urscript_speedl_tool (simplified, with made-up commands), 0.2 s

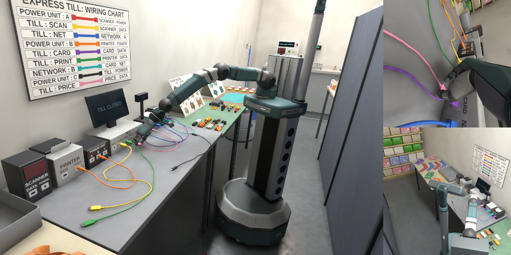R -244 525 1115, -37 90 24, -55 -1 -83, 14, tips 14 27 125, 15 68 126, 6 44 74. Base. Camera 1343, 2 36 93, 100 -5 0

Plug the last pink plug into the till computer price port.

speedl(in_tool([-0.003, 0.001, 0.008, 0.00, 0.00, 0.00]), a=5)
rq_move(217)
set_thumb([0.006, -0.004, -0.005])
set_index([0.000, 0.000, 0.000])
set_middle([0.000, 0.000, 0.000])
set_base([0.000, 0.000, 0.00])
